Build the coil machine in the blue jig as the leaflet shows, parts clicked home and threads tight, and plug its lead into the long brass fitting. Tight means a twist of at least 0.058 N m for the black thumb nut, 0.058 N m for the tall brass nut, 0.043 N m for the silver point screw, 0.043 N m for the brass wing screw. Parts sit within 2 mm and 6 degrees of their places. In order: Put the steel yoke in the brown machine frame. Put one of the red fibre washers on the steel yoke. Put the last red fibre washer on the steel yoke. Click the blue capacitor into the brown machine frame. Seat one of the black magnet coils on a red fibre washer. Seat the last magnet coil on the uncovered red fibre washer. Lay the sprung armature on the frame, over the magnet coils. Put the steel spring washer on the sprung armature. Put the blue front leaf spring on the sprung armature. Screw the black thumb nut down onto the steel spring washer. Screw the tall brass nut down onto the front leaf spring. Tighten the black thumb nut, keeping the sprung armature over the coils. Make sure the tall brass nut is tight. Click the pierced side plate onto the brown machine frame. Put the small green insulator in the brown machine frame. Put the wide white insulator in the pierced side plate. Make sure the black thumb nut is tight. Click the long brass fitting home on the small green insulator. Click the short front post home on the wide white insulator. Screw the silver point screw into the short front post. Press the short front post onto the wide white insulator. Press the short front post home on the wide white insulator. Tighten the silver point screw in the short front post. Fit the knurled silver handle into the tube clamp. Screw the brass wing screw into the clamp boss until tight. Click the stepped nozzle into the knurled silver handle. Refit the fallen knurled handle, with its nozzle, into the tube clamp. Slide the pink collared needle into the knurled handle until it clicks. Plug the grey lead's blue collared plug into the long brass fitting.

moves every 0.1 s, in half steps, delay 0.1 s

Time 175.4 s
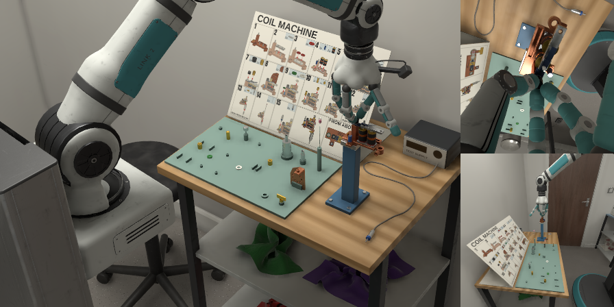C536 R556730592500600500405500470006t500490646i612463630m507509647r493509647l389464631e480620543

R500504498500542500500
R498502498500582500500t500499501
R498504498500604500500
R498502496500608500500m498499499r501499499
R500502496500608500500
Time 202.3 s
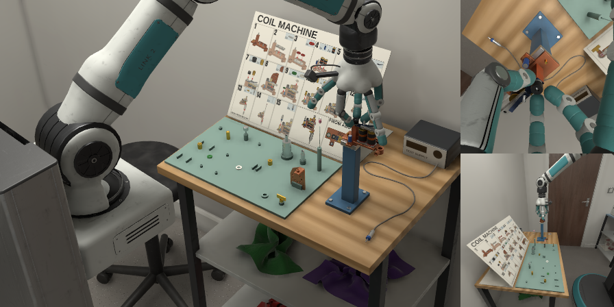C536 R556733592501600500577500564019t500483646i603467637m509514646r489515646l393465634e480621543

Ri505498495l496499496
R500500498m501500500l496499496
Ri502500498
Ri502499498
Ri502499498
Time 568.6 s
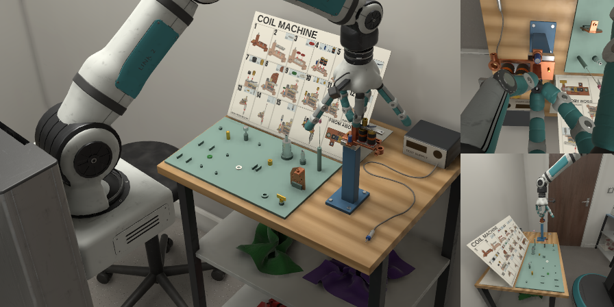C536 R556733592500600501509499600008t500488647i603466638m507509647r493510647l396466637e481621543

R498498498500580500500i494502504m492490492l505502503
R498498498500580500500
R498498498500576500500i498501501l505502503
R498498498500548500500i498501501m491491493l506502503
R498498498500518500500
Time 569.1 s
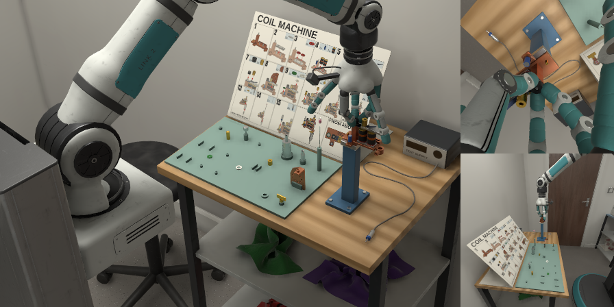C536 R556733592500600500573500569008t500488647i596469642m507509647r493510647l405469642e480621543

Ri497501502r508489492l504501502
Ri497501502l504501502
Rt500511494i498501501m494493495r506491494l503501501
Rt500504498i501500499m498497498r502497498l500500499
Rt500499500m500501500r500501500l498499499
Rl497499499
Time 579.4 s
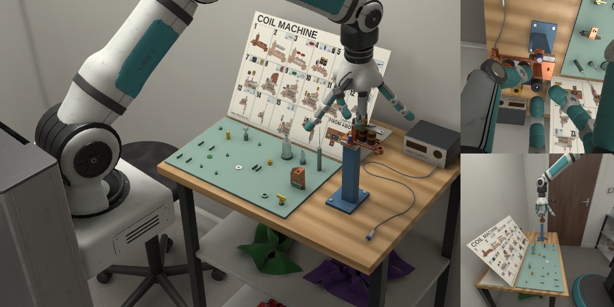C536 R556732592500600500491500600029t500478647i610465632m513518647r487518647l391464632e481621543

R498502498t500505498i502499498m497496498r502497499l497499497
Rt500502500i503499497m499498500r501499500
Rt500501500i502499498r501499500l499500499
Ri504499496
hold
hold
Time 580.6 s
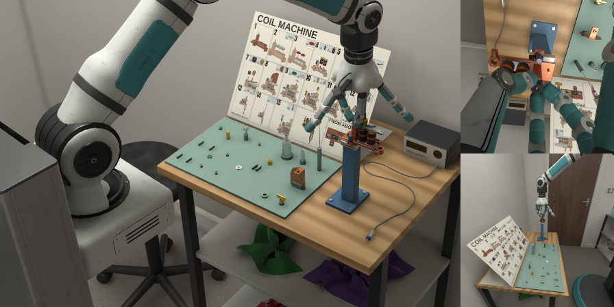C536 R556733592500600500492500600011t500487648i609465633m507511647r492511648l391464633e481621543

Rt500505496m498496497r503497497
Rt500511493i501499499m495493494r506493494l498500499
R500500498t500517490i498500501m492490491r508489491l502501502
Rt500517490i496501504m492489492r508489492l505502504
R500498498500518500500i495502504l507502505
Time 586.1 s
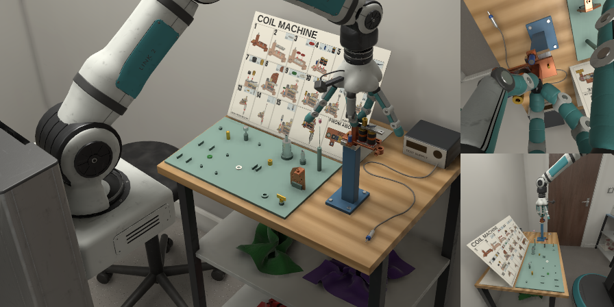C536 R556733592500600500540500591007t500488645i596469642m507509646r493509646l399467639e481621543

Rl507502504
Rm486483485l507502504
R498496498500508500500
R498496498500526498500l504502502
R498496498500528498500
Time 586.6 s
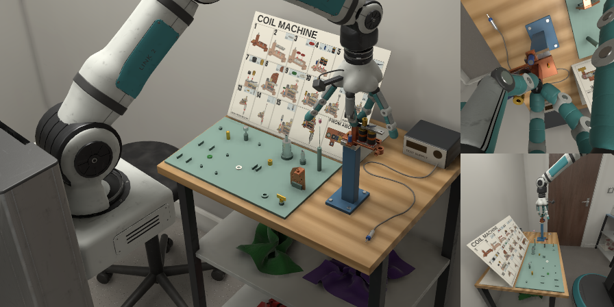C536 R556733592500600500549500587007t500489645i597469642m508508646r494509646l408470644e480621543

R498496498502516500500
Rm484484484l502500501
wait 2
Rt500513492i501500499m491491493r506490493l500500499
Rt500499500i501500500m500499500r500499500l499500499
Rm500501500r500501500
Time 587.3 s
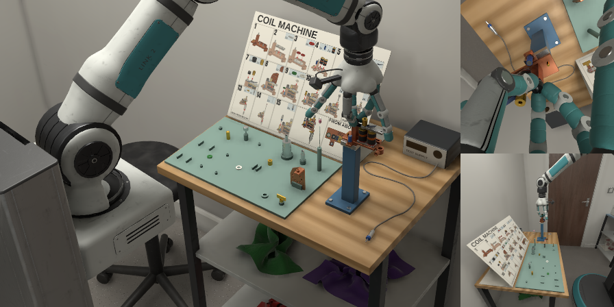C536 R556733592500600501555499584008t500488645i596469642m509508646r494510646l411471645e480621543

Ri501499499l499500500
Rt500500499m500500499r500500499
Rt500499499i501500500m501501499r499501499l498500500
Rt500495499i501500499m503505499r497504499l497499499
Rt500492500i508497494m504507500r495506500l488496493
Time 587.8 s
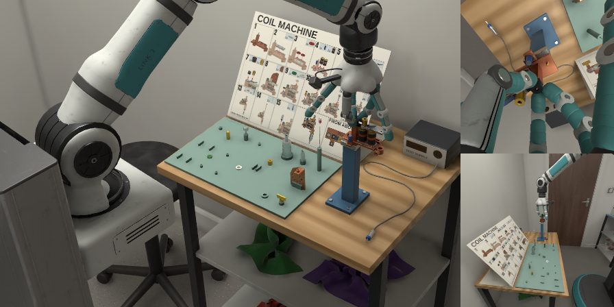C536 R556733592500600501555499584013t500485645i598468641m510510646r493512646l409471644e480621543

Rt500494501i510497493m503506501r495505501l487496492
Rm501504501r497502501l487496491
Rt500500501i505498496l489496491
Ri507498494l491497493
Ri506498494
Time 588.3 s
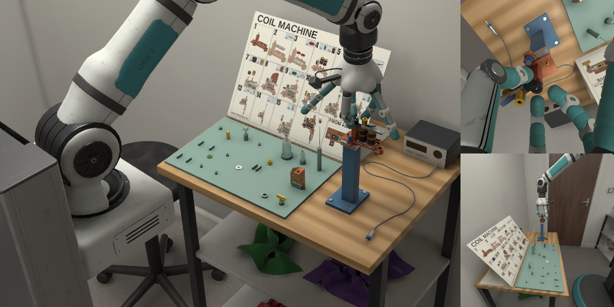C536 R556733592500600501555499584026t500479646i607465635m512517646r488517646l392465634e480621543

Rl496499497
Ri503499497
R500498498500486500500
R500498498500460500500t500505497i499500501m497497498r503496498l501500501
R498498498500454500500t500501500i500499500m500500501r500499500l500500499
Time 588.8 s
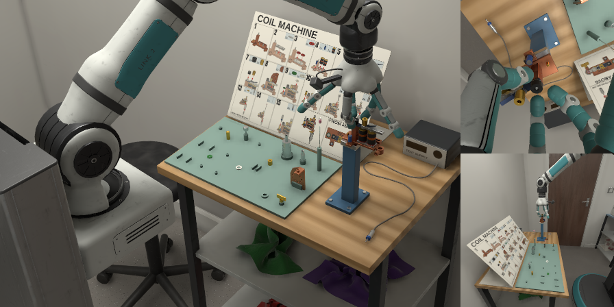C536 R556733592500600501543499590024t500480646i613464629m512516646r488516646l388464630e480621543

R498498498500474500500t500503499i500500501m499498499r501498499
Rt500509496i496501503m495493496r505493496l502500501
Rt500499501i500501500m500500501r500500501l498499498
Rt500502499i500500499m498498499r501498499l497499497
Rt500495503i502499498m502503503r497504503l498499498
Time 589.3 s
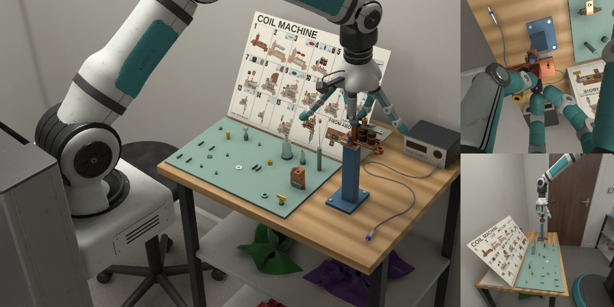C536 R556733592500600501533499594016t500484645i608465633m510513645r491513645l391465633e480621543

Rl496499496
Rt500500502i505499496m500499502r500500502
Rt500504500m497496500r503497500
Rt500505500r503496500
Rt500505500i503499497m496495500r503495500
Rt500505500m497496500r503496500
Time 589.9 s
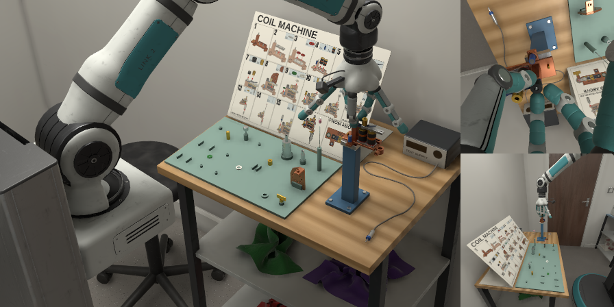C536 R556733592500600501533499594013t500486647i611464631m508511647r491512647l391465633e480621543

Rt500499500m497495500
Rt500507496i501499499m496495496r504495496
Rt500518488i499500501m490487489r510486489l499499499
Rt500528480i496501503m485481482r515480482l502500501
Rt500529478i493502506m485479481r516478481l504501504
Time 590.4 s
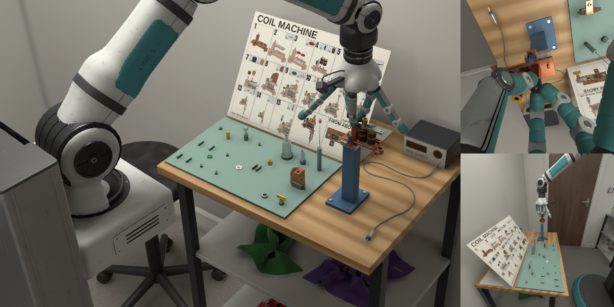C536 R556733592500600500533499594007t500488646i610464632m506508646r493510646l393465634e480621543

Rl505502504
R500498498i494502505l504502503
Ri495502504l504502503
Ri496502503l505502503
hold
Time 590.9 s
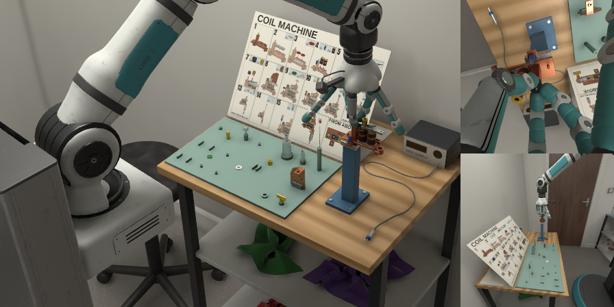C536 R556733592500600501533499594007t500488646i602467639m507508646r493509646l399467639e480621543

R500498498500514500500i498500501m484480481l504501503
R500498498500538500500i498500501l505501503
R500498498500542500500i497501502l504501502
Ri497501502l500500499
R498498498500506500500i497501502m482481481r514478482l501500500
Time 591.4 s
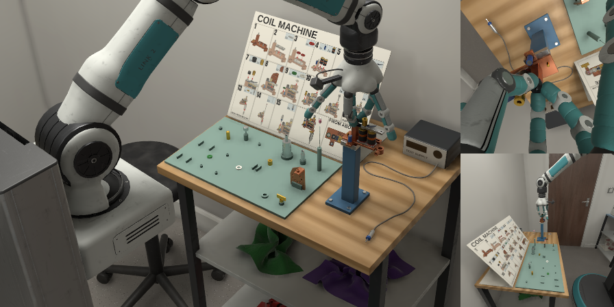C536 R556733592500600500553500585007t500489646i598468641m508507646r495510646l406469643e481621543

Rm481482481r513478482l503501501
Rl505502502
R498498498500508500500
R498498498500522500500
R498498498500526500500
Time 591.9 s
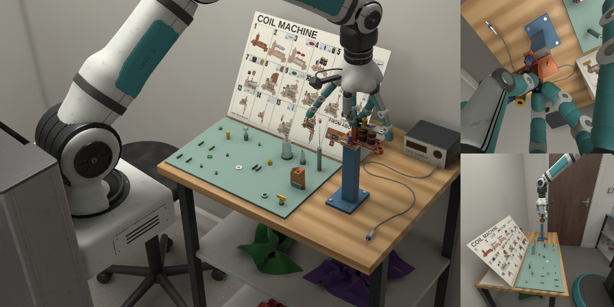C536 R556733592500600500559500580007t500489646i596469642m509507646r495510646l410471644e481621543

Rm479482481r512477482l501500501
hold
hold
R498498500500506500500t500515491m489490491r506487492
R498498500500508500500t500501500m500499500r501500500l499500499
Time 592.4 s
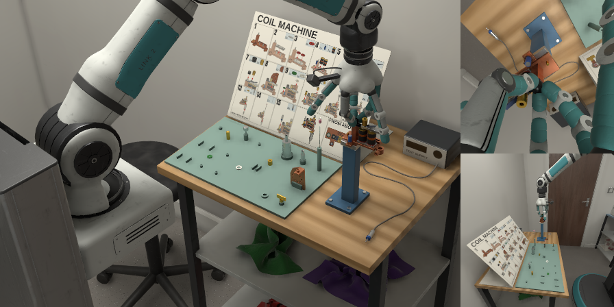C536 R556733592500600500564500576007t500489646i596469642m509507646r496511646l411471645e481621543

R498498498500506500500t500499500m500501500r500501500l499500499
R498498498m500501500r499500500
Rt500500499m500501499r499500499
Rt500500499r499500499
Rt500496499i501500499m503504499r497504499l499500499
Rt500491499i509497494m504509500r493507499l490497494
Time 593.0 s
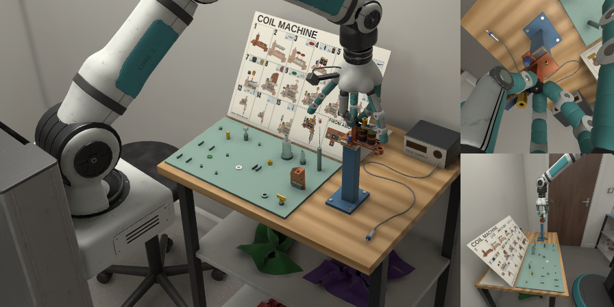C536 R556733592500600500567500574012t500486646i596469642m511508646r494513646l410471644e481621543

Rt500491500i510497493m503508500r493505500l487496492
R500496498t500496501i510497493m501506501r495503501l483494490
R500494498i505498496l489496493
R500494498500520500500i504499497r499500501l492497494
R498496498500546500500i504499496l496499496
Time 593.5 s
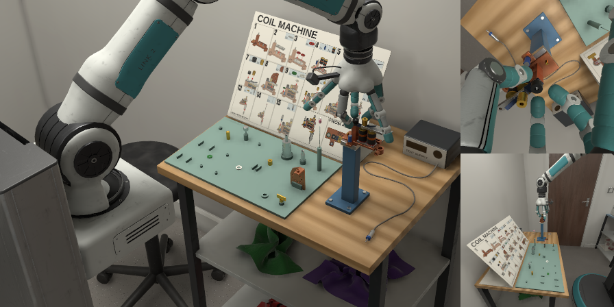C536 R556733592500600500567500574028t500478646i606466636m514517646r487518646l392465634e480621543

R498496498500548500500i504499496l494498494
R500498498500532498500l493498494
R500498498502516498500i506498495
Rl496499496
hold
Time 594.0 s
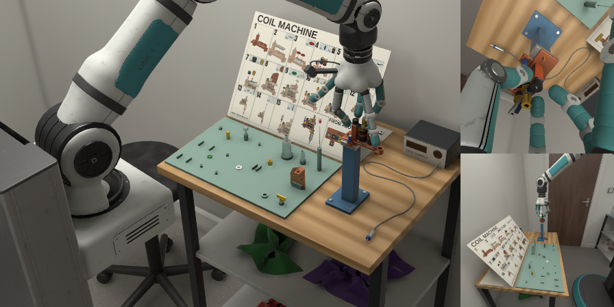C536 R556732592501600500587499550028t500478647i607465634m514517647r487518647l389464631e480621543

hold
R500498498500506500500i503499497l497499497
R498498498500512500500
R498498498500510500500i502499498
hold
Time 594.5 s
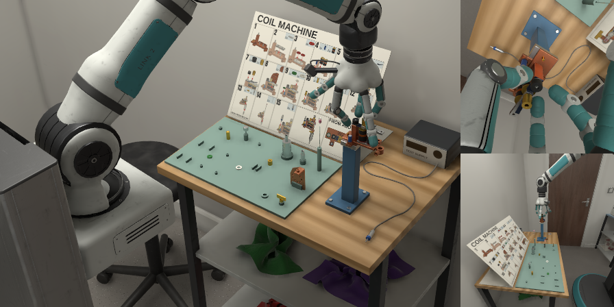C536 R556732592501600500589499545028t500478647i612464631m514517647r487518647l389464631e480620543

hold
R500498498500478500500
R500498498500458500500r500499499
R498498496500468500500r500499500
hold
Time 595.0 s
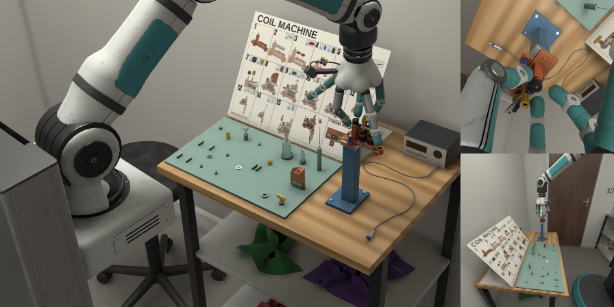C536 R556732592501600500582499557028t500478647i613463629m514517647r487518647l389464631e480621543

R500498498
hold
Rt500502500m498499500r502498500l499499499
R498490498t500503499i499500501m498498499r502497499
R498482498t500509496i497501503m494493496r506493496l501500501
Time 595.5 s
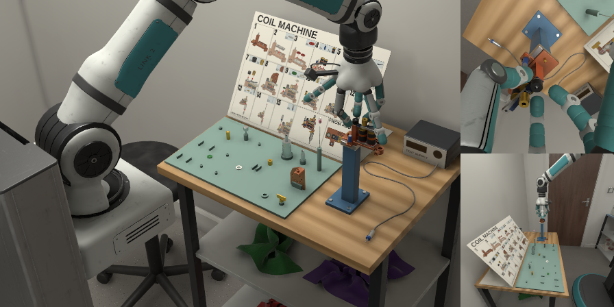C536 R556732592501600500579499561027t500479647i613463629m513517647r487517647l389464631e480621543

R500478496t500502499i499500500m499499499r501498499l499500499
R504480494500506500500t500498501m500501501r499501501
R507484492500544500500i502499498
R509490489500586500500l498499498
R511494489500606500500
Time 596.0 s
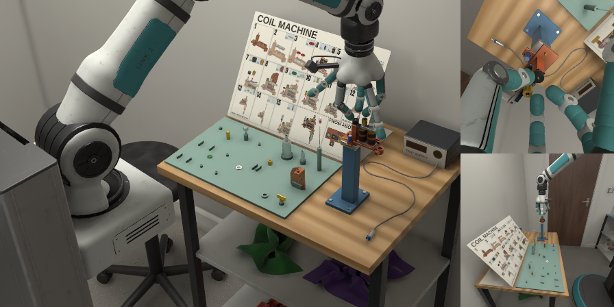C536 R557728591501600500591499542022t500481646i610464632m511515646r489515646l389464631e479619542

R511496487500608500500i502500498
R511498487500610500500l499500499
R509498487500610500500
R505498492500606500500i502499498
R502498496502604500500i503499497
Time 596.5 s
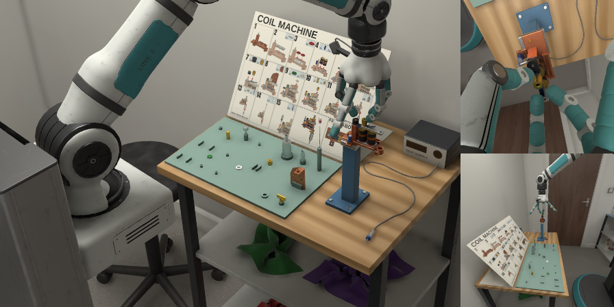C536 R560727588500600499584499446023t500480646i610464632m511516646r489515647l388464630e481620541

R498498498500604500500l498499498
R498498498500602500500
R498502500500570498500
R498506498l499500499
R498506498500504500500
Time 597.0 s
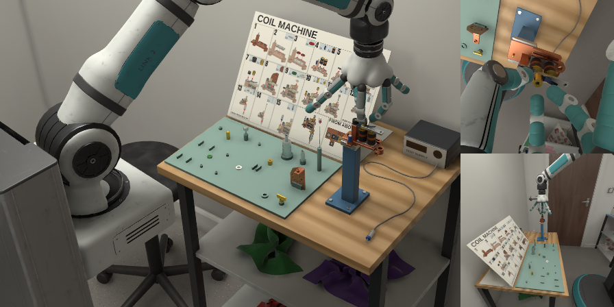C536 R560728588500600499521499402023t500480646i611464631m511516646r489515647l387463629e481621541

hold
hold
hold
R500504498
R502512498
hold
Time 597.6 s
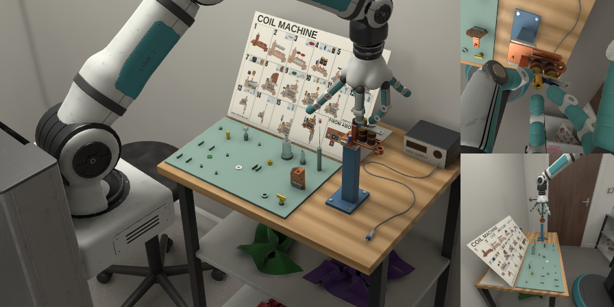C536 R560729588500600499521499402023t500480646i611464631m511516646r489515647l389464631e482621541

hold
R498498498
hold
Rt500501500i501499499m499499500r501499500
Rt500504500m497496500r503496500
hold
Rt500504500i501500499m497496500r503496500
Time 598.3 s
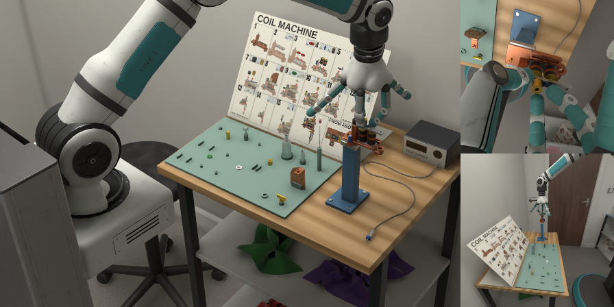C536 R560730588500600499521499402021t500481646i612463630m510515647r489514647l389464631e482622542

Rt500504500m497496500r504496500
Rt500504500m497496500r503496500
Rt500504500m497495500r504495499
Rt500505500m500499499r500499499
Rt500504498m497496497r504495497l499500499
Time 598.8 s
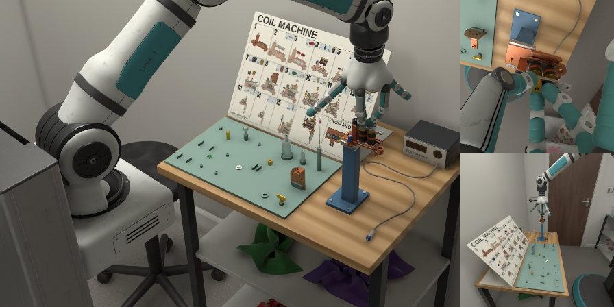C536 R560730588500600499521499402009t500487647i611464631m507510648r493510648l389464631e482622542

Rt500512492i499500501m492490492r508489492l501500501
Rt500519486i496501503m487483487r513483487l504501504
Rt500521484i494502505m486483485r514482485l506502505
Rt500520485i493502505m486484486l507502506
Rt500520486i494502505l506502505
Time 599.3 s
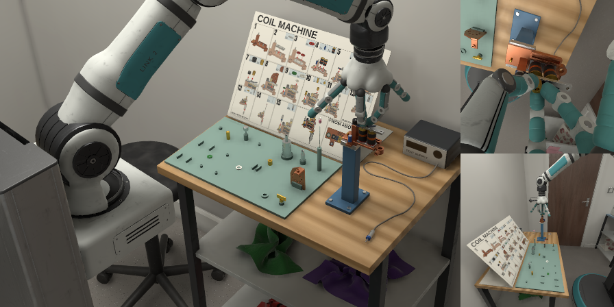C536 R560731588500600499521499402005t500490646i607465634m507508646r493509647l392465634e482622542

Ri494502504l506502505
Ri494502504l504501503
hold
R500498498500504500500i494502503
R500498498500524500500
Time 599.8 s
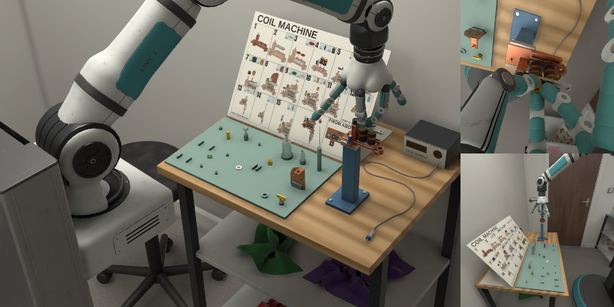C536 R560731588500600499520499402005t500490645i598468641m507508646r494509647l400467640e482622542

R498496498500542500500i494502503
R498496498502532500500i494502503
hold
R500498500
Rm484485486
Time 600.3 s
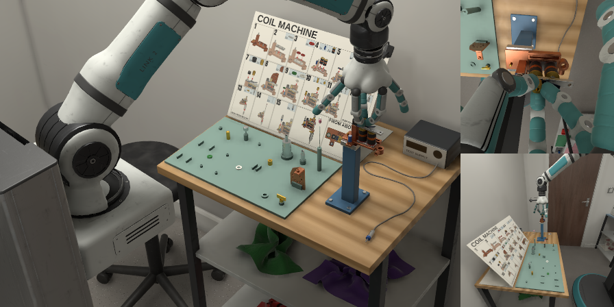C536 R560731588499600500500500400005t500490645i590470645m507508646r494509647l400467640e482622542

hold
R500496500500502500500
R500496500500518500500
R500498500500538498500
R500498500500536498500
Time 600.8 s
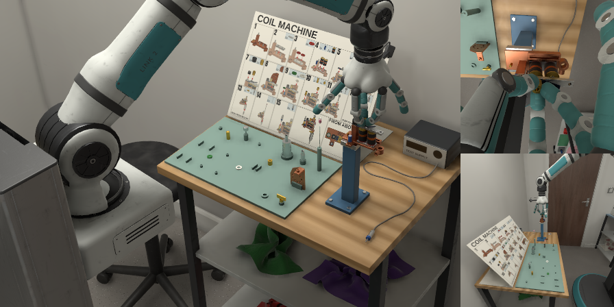C536 R560731588499600499495499400005t500490645i589471645m507508646r494509647l400467640e482622542

hold
Rm483486486
hold
hold
R500496500502524500500
R500496500502544500500
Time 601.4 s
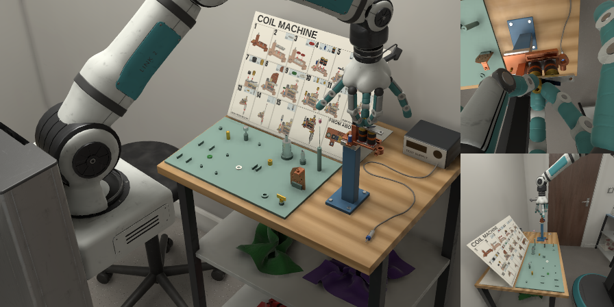C536 R560731588500600499477499403005t500490645i589471645m507508646r494509647l400467640e482622542

R500498498500534500500
hold
Rt501519487r511480485
hold
R500498500502504500500
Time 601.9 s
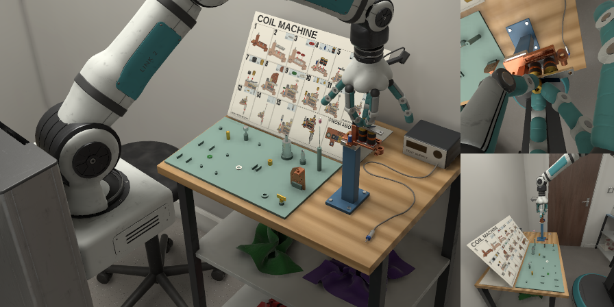C536 R560731588499600499459499409006t500489645i589471645m507508646r495510647l400467640e482622542

R500498500502518500500
R498498500500530500500
R498498500500524500500t501519487m482487486
hold
Rt501519486m484488487r510479484
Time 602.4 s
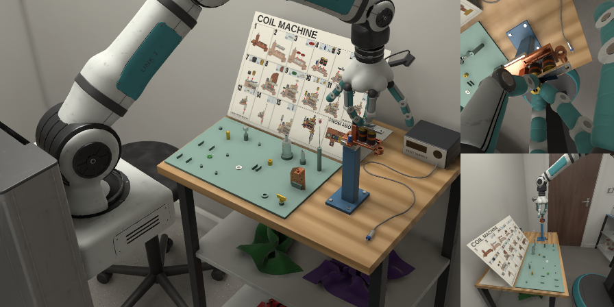C536 R561731588499600500445499416005t500490645i589471645m504508646r495510647l400467640e483622542

hold
R498498500500502500500t501519487m487486488
R498498500500514500500
R498498500500524500500t501519487r509478485
R498498500500518500500
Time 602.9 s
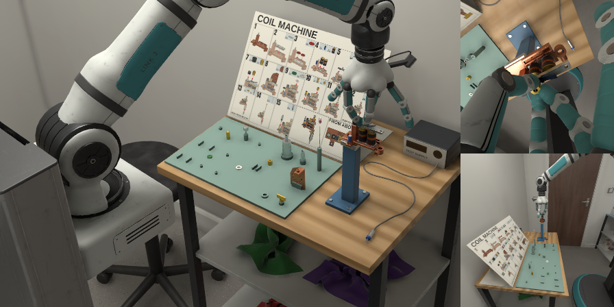C536 R560731588499600499438499422005t500490645i589471645m504508646r496510647l400467640e483622542

hold
hold
Rt501519487m487486488r508477484
hold
hold
hold
Rt501519487r507476484
hold
hold
hold
hold
Rt501519487m488486488r506475484
hold
hold
hold
hold
hold
Rt501519487m489487489r506475483
hold
hold
hold
Rt501520486r505474483
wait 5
Rt501520486m490488490
Rt501510494m495494496r505488493
Rt500499500m499500500r500499500
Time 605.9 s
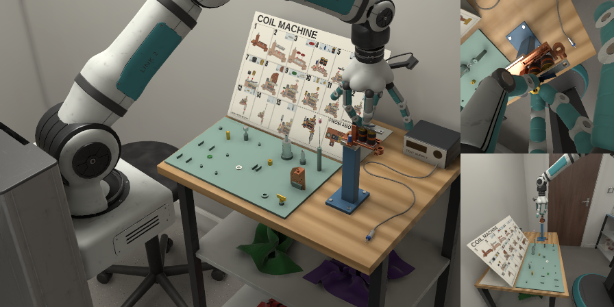C536 R560731588499600499436499424004t500489645i589471645m505508646r495510647l400467640e483622542

Rm500501500r499500500
Rr499500500
Rt500500499m500501499r498500499
R496498498t500499499
Rt500495500i502500499m502504499r496503499l499500499
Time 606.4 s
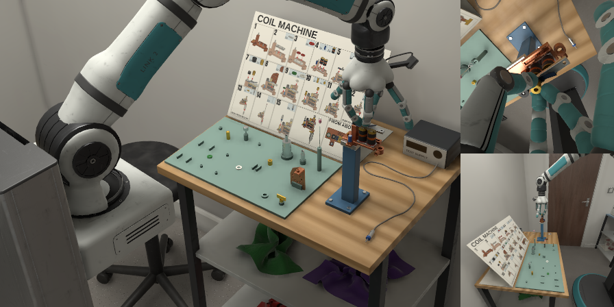C536 R561731589499600499436499424009t500487646i589471645m507509647r494512648l400467640e483622542

Rt500491500i512496493m505508499r495505499l494498495
Rt500493501i516495491m505508500l495498496
Rt500497501i516495490m503504501r497503500l488496490
R500498498500482500500i512496491r499501501
R500498498500446500500
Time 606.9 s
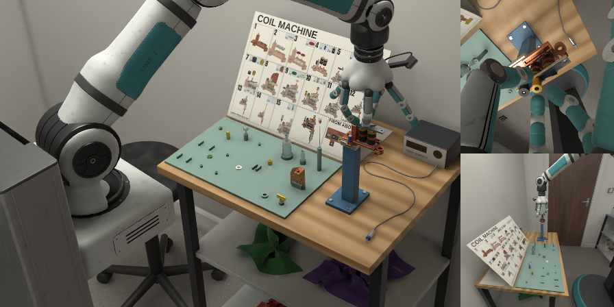C536 R560730589499600499437499423025t500479646i606465635m512517646r489516646l395466636e482622542

R498498498502422500500l493498494
R498498498502414500500i504499497l494498494
R500498496500432500500i504499496l496499496
R500498498500466500500
Ri503499497
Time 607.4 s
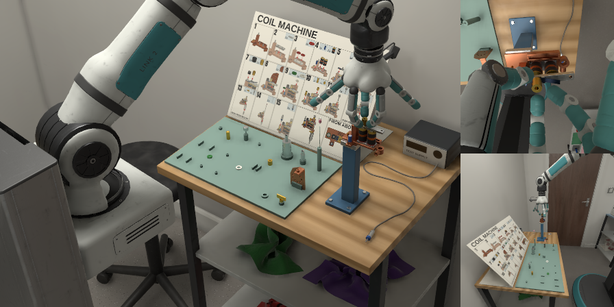C536 R560730588499600499493499400024t500480646i611464631m511516646r489517647l390464632e482622542

Rl497499498
hold
Rl497499497
R498500498
R498500500
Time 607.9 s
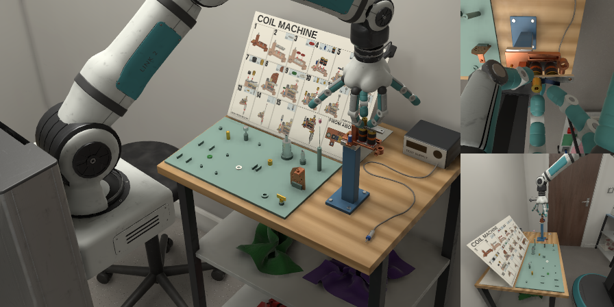C536 R560730589499600499494499400024t500480646i613463629m511516646r489517647l388463630e482622542

hold
hold
hold
Rt500503500m499497500r502496500
Rt500505500m498496500r503495500
Rm497496500
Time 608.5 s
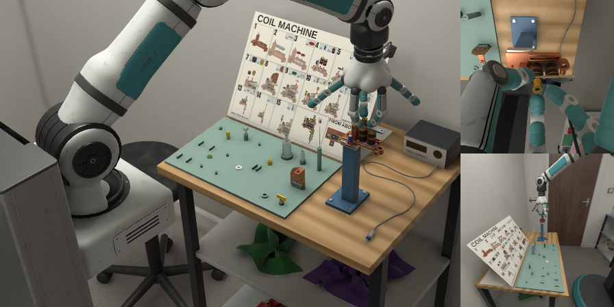C536 R560731589499600499494499400020t500482646i613463629m511515647r490514647l387463629e482622542

Rt500505500m497496500r504495499
Rt500505500m497496500r504495499
Rt500505500m497496500r503495500
Rt500505500m497496500r502497500
Rt500505497i499500501m497496497r503495497
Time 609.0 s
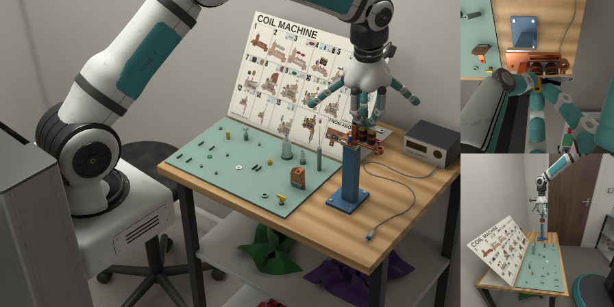C536 R560731589499600499494499400009t500488647i613463629m508511647r493510648l387463629e482622542

Rt500516489i495502504m491488490r510487489l504502504
Rt500525480i494502505m485480482r515480481l506502505
Rt500528478i494502505m484479481r516479480l506502505
Rt500526479i494502505l506502505
Rt500521485i494502505m487483486r513483486l506502505
